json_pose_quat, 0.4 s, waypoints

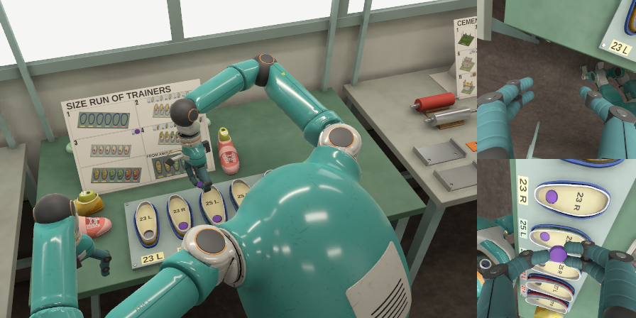R 353 23 118, -21 3 -98, 94 -27 -21, 19, tips 0 -18 129, 12 18 130, -12 18 131. L 304 418 147, 1 0 -100, -24 -97 -1, 72, tips 0 45 146, 12 -44 147, -12 -44 146. Base. Camera -346 556 1015, 53 -51 -67, -71 -70 -2
{"right": {"position": [0.353, 0.023, 0.118], "rotation": [0.076, -0.794, -0.599, 0.075], "gripper": 0.019, "thumb": [0.000, -0.018, 0.129], "index": [0.012, 0.018, 0.130], "middle": [-0.012, 0.018, 0.131]}, "left": {"position": [0.304, 0.418, 0.147], "rotation": [0.002, -0.993, 0.121, -0.005], "gripper": 0.072, "thumb": [0.000, 0.045, 0.146], "index": [0.012, -0.044, 0.147], "middle": [-0.012, -0.044, 0.146]}, "base": [0.000, 0.000, 0.000]}

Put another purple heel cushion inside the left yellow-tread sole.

{"right": {"position": [0.378, 0.131, 0.098], "rotation": [0.102, -0.836, -0.535, 0.072], "gripper": 0.016, "thumb": [0.000, -0.017, 0.128], "middle": [-0.012, 0.016, 0.130]}, "left": {"position": [0.304, 0.419, 0.148], "rotation": [0.002, -0.993, 0.121, -0.006], "gripper": 0.073, "index": [0.012, -0.045, 0.147]}}
